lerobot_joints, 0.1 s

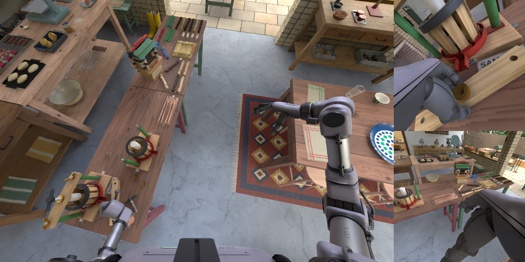R joints 16 47 116 84 -86 9, 461 -291 459, -25 42 -87, 86 52 0, 96, tips 15 -12 123, 26 105 124, 5 106 125, -16 106 122, -40 102 103. L joints -35 20 75 -24 -53 126, 88 533 21, 0 1 -100, 15 -99 -1, 35, tips 15 -21 125, 23 -72 125, 5 -71 126, -11 -40 66, -27 -38 59. Torso joints 694. Base. Head 0 69. Camera 216 0 981, 36 0 -93, 0 -100 0
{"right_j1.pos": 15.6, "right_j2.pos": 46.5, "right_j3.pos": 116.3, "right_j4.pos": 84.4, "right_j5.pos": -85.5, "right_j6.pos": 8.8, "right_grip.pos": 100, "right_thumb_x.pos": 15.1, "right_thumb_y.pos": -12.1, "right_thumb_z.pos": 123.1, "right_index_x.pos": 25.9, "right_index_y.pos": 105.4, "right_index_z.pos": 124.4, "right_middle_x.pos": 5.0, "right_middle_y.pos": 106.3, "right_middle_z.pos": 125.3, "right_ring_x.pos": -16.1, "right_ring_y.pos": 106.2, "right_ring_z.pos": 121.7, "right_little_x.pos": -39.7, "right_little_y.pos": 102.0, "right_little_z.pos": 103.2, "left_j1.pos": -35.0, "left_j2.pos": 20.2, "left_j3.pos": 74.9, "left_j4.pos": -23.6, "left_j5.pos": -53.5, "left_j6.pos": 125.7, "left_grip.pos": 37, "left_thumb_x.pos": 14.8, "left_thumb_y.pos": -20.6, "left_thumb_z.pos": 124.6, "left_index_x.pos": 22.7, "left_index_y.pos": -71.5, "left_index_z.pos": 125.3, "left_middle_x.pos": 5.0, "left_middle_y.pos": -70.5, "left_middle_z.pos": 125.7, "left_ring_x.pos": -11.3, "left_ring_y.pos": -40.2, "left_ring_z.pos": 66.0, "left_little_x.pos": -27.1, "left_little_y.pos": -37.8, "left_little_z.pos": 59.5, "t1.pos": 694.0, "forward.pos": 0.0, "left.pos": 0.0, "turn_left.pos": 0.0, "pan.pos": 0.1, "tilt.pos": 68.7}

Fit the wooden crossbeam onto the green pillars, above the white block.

{"right_j1.pos": 15.6, "right_j2.pos": 46.6, "right_j3.pos": 116.3, "right_j4.pos": 84.4, "right_j5.pos": -85.5, "right_j6.pos": 8.8, "right_grip.pos": 100, "right_thumb_x.pos": 15.0, "right_thumb_y.pos": -12.0, "right_thumb_z.pos": 123.1, "right_index_x.pos": 25.9, "right_index_y.pos": 105.4, "right_index_z.pos": 124.4, "right_middle_x.pos": 5.0, "right_middle_y.pos": 106.3, "right_middle_z.pos": 125.3, "right_ring_x.pos": -16.1, "right_ring_y.pos": 106.2, "right_ring_z.pos": 121.8, "right_little_x.pos": -39.7, "right_little_y.pos": 102.0, "right_little_z.pos": 103.2, "left_j1.pos": -35.0, "left_j2.pos": 20.3, "left_j3.pos": 75.0, "left_j4.pos": -23.5, "left_j5.pos": -53.5, "left_j6.pos": 125.7, "left_grip.pos": 36, "left_thumb_x.pos": 14.9, "left_thumb_y.pos": -19.4, "left_thumb_z.pos": 124.5, "left_index_x.pos": 22.7, "left_index_y.pos": -66.5, "left_index_z.pos": 125.3, "left_middle_x.pos": 5.0, "left_middle_y.pos": -70.7, "left_middle_z.pos": 124.6, "left_ring_x.pos": -11.4, "left_ring_y.pos": -40.2, "left_ring_z.pos": 66.1, "left_little_x.pos": -27.1, "left_little_y.pos": -37.7, "left_little_z.pos": 59.6, "t1.pos": 693.9, "forward.pos": 0.0, "left.pos": 0.0, "turn_left.pos": 0.0, "pan.pos": 0.1, "tilt.pos": 68.7}
